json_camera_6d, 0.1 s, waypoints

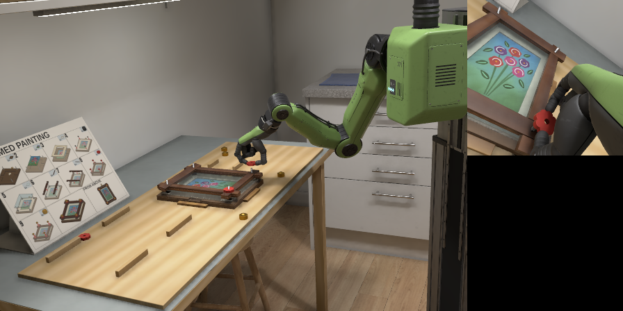R 57 33 1771, 7 95 30, -86 -10 51, 17, tips 17 22 107, 18 65 108, 6 44 65, -10 42 57. Base. Camera 648, -7 -95 -30
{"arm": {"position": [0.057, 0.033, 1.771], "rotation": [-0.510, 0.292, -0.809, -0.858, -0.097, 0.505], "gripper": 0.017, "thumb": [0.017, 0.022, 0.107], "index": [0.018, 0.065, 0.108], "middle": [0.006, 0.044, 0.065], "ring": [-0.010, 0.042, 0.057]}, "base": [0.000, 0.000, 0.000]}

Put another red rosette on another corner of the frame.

{"arm": {"position": [0.055, 0.041, 1.773], "rotation": [-0.495, 0.294, -0.818, -0.866, -0.091, 0.492], "gripper": 0.002, "thumb": [0.016, 0.023, 0.106], "index": [0.018, 0.060, 0.107], "middle": [0.006, 0.044, 0.065], "ring": [-0.010, 0.042, 0.057]}, "base": [0.000, 0.000, -0.001]}
